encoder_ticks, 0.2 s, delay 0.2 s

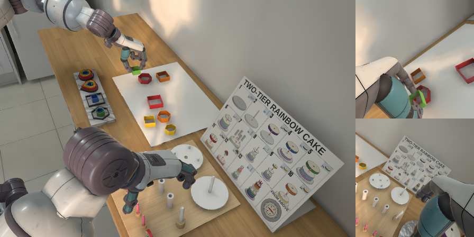R joints 131 100 -59 114 -85 87 -165, 518 -584 1127, 0 0 -100, 100 0 0, 119, tips 21 -14 152, 30 130 154, 6 130 155. L joints 141 45 -99 109 67 -66 61, 805 107 952, 4 -1 -100, -99 16 -4, 17, tips 22 -33 152, 23 -84 154, 9 -56 79. Torso joints 280. Base. Camera 339 -887 1711, 42 58 -70, 84 -54 6
3537,3187,1381,3346,1078,3041,176,119,21,-14,152,30,130,154,6,130,155,3656,2560,920,3284,2811,1296,2743,17,22,-33,152,23,-84,154,9,-56,79,280,0,0,2048

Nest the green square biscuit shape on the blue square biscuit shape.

3535,3187,1378,3347,1076,3038,176,119,21,-14,152,30,130,154,6,130,155,3675,2596,928,3462,2793,1222,2870,2,22,-40,151,23,-76,153,9,-56,79,282,0,0,2048
